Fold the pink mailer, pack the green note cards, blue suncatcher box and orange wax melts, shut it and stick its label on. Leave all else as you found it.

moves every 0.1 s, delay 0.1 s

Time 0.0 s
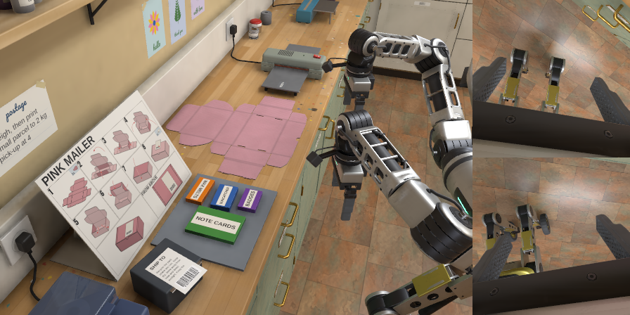C537 R583672529500600500500500600110e644641559 L563686451500600500501500600110e589644385

hold
R500498500 L500498500
R500493500e500493500 L500493500e500493500
R500486500e500486500 L500486500e500486500
R500481500e500481500 L500480500e500480500
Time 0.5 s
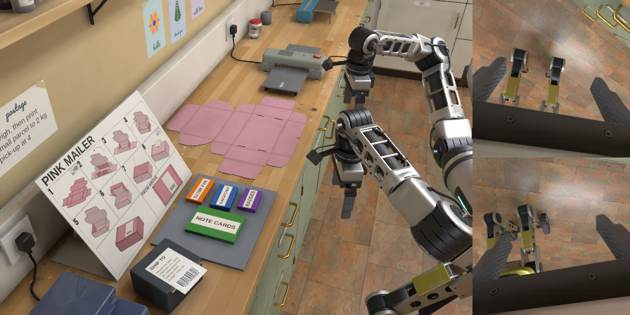C537 R583670529500600500500500600110e644640559 L563684451500600500501500600110e589643385

R500476500e500478499 L500476500e501478501
R500474500e500476498 L500474500e501478501
R500477500e500478499 L500477500e500479500
R500479500e500479500 L500480500e500479500
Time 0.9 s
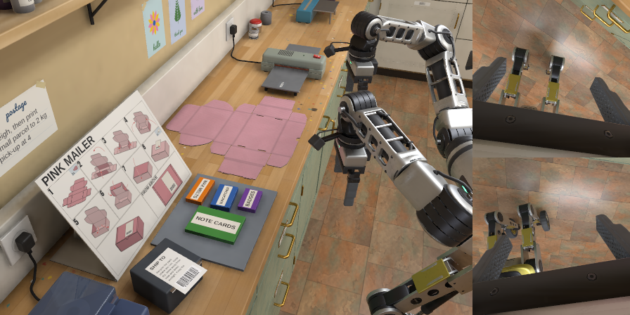C537 R583658529500600500500500600110e644628558 L563672451500600500501500600110e589632385

R500480500e500480501 L500480500e500479500
R500480500e500480500 L500479500e500479500
R500480500e500480500 L500480500e500480500
R500480500e500480500 L500481500e500480500
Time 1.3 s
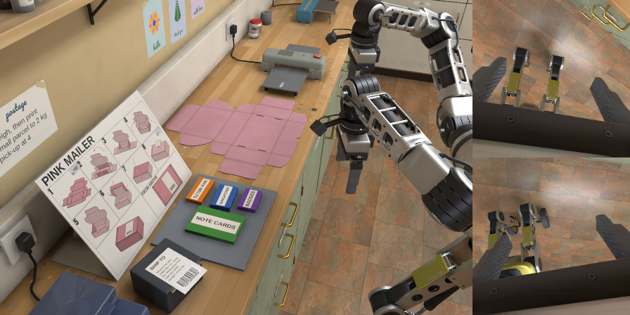C537 R583651529500600500500500600110e644621559 L563665451500600500501500600110e589625385

R500480500e500480500 L500480500e500480500
R500480500e500480500 L500480500e500480500
R500480500e500480500 L500480500e500480500
R500481500e500480500 L500481500e499480500
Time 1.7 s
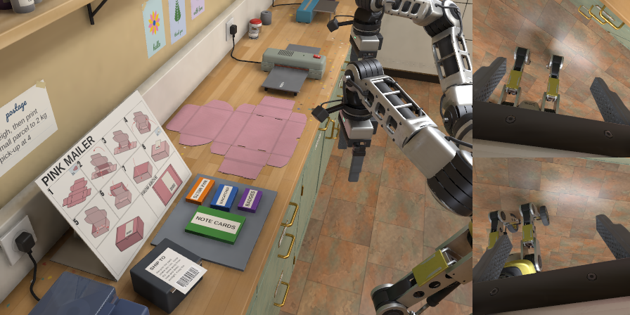C537 R583642529500600500500500600110e644613558 L563656451500600500501500600110e589616385

R500484500e500481502 L500484500e499481499
R500490500e500486503 L500490500e498485498
hold
hold
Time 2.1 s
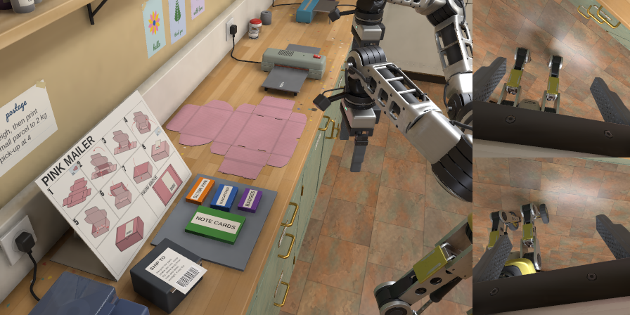C537 R583636529500600500500500600110e644605559 L563650451500600500501500600110e589608385

hold
hold
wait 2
L499499501
L497499502501501502500
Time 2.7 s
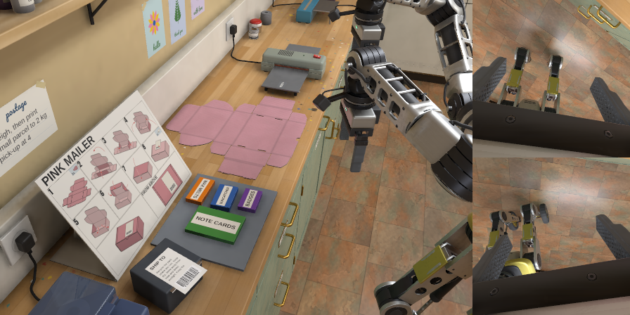C537 R583636529500600500500500600110e644605559 L563650451500600500501500600110e589608385

L494500504503503504500
L491500505504505505500
L489499507505506506500e502498496
L487498509507507508500e503497495
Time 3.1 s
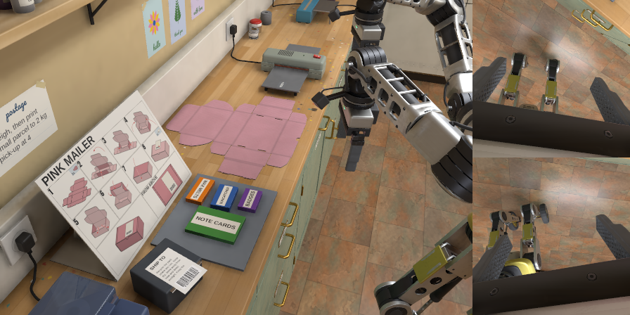C537 R583636529500600500500500600110e644605559 L560650453495600503505497600110e588609384

L484497510507509511500e502498493
L481496511508511513500e501499493
L479493513508512514500e502499492
L478490514509514516500e503498492
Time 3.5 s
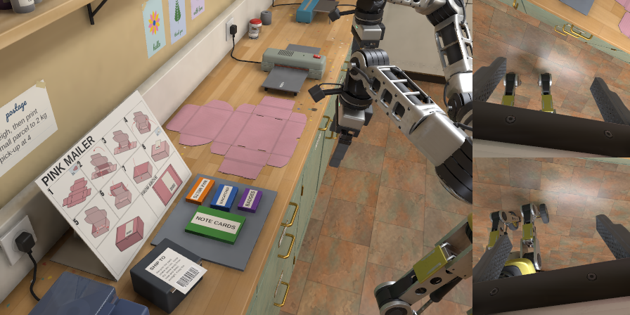C537 R583636529500600500500500600110e644605559 L554649457482597515519488597110e589608382

L477487516509516519500e503498491
L477483516508518522500e503498490
L478479517508519524500e503498489
L480475518508520526500e504498488
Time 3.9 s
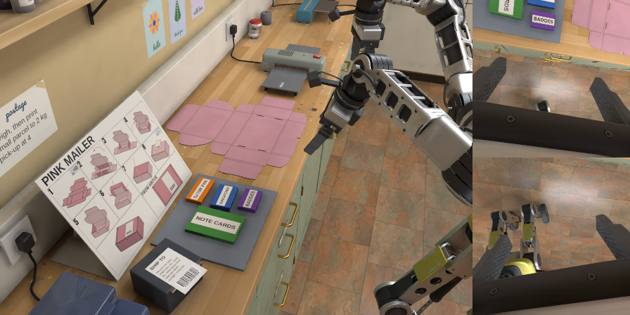C537 R583636529500600500500500600110e644605559 L543643465460584536549487586110e591607377

L483471518507522528500e504498488
L487467518505523531500e504498488
L492463518505524533500e504498488
L498460518504524535500e505499487
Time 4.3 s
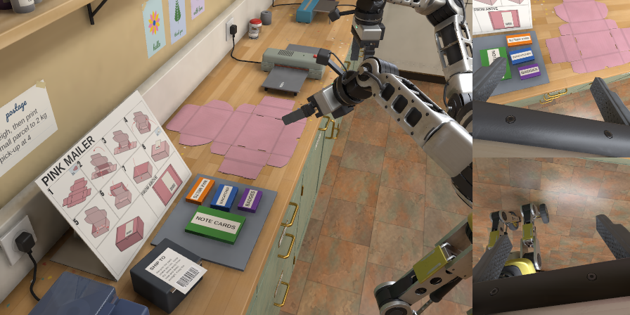C537 R583636529500600500500500600110e644605559 L537632471446562556574503567110e592606374

L503458517503524539500e504500487
L507458515502524543500e502503488
L512459513501524547500e500505488
L520464512500524548500e499506490
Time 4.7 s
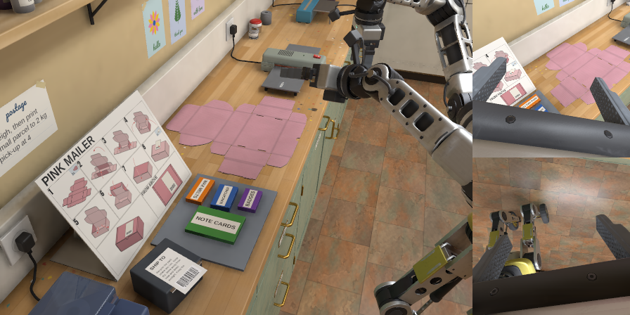C537 R583636529500600500500500600110e644605559 L537614479445527579579547539110e594606368

L527472512499523547500e498507492
L530482511498521544500
L531494510496520539500
L530504509494520536500e495506501
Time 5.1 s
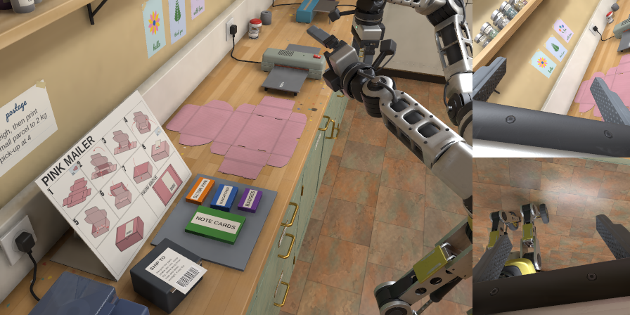C537 R583636529500600500500500600110e644605559 L548602484467497594539591516110e593609365

L531514508492520535500e495506503
L531524505490520534500e494508503
L530532501488520533500e495507502
L527539497487520531500e495507502
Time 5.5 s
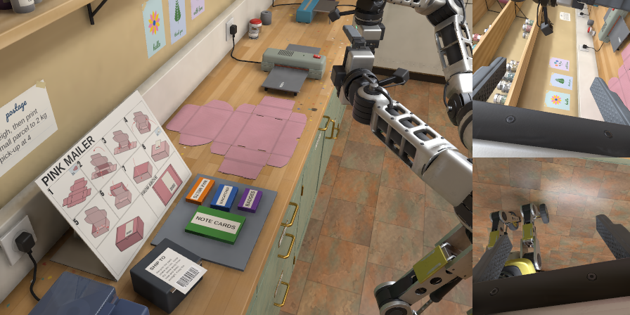C537 R583636529500600500500500600110e644605559 L561607487499499600489599501110e591612366

L523546492485520530500e495507503
L518551488483520529500e495506503
L512554483481519527500e496505503
L506555478480518525500e496505503
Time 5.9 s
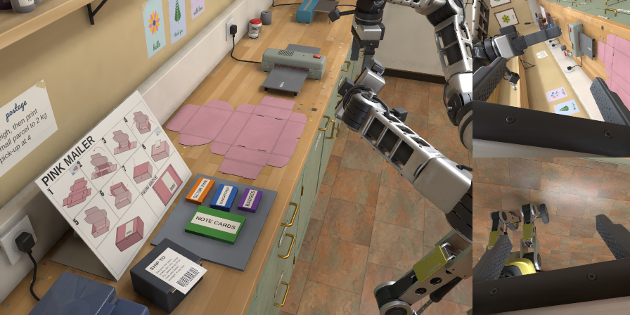C537 R583636529500600500500500600110e644605559 L572629483525530592441580490110e588615366

L500554474480517523500e496506503
L495552471479516521500e496506503
L491549468479515520500e496505503
L487544466479513518500e497504503
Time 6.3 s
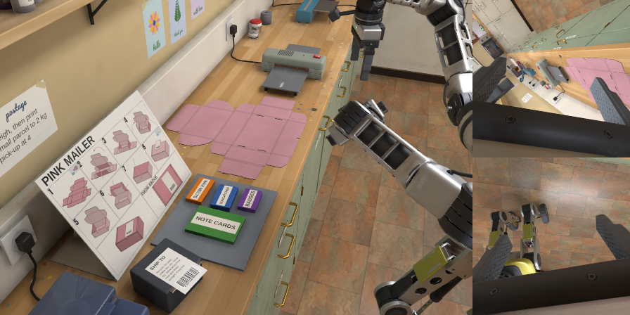C537 R583636529500600500500500600110e644605559 L572649473530560574417555488110e587618367

L485540465479512516500e497504503
L483535465479510515500e497505503
L481529466480509514500e497504503
L481524466482508512500e498503502
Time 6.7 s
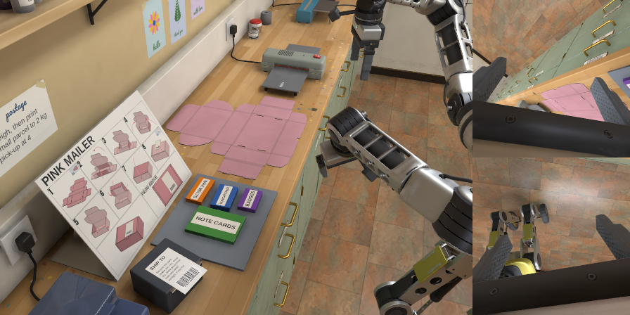C537 R583636529500600500500500600110e644605559 L566667458522586547405529491110e586620368

L482520468483507510500e498503502
L483516471484505509500e498503502
L484512474485504508500e498503502
L486509477487504507500e499502501
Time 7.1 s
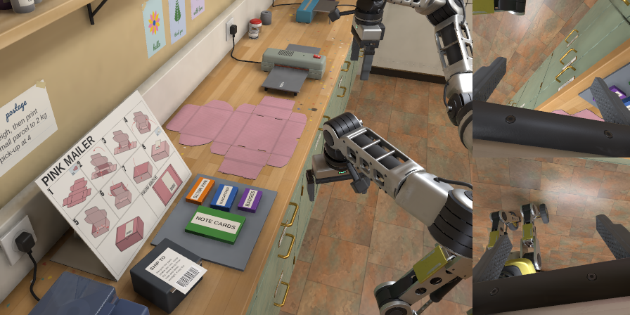C537 R583636529500600500500500600110e644605559 L558676444511597522401512496110e585622368

L488506480489503506500e499502501
L490504483491502505500e499502501
L492503487493501504500e499501501
L494502491495501503500e499502501
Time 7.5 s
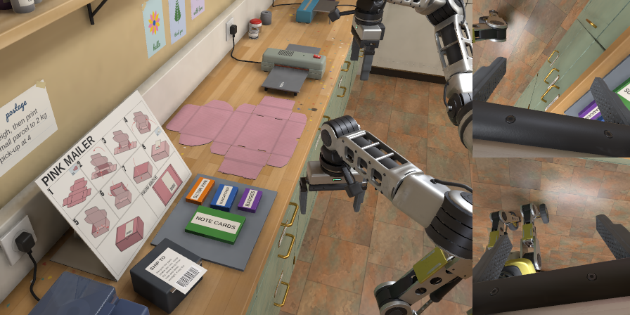C537 R583636529500600500500500600110e644605559 L552679435502600504400502500110e584623369

L497501495e500500501
Le500499501
hold
hold
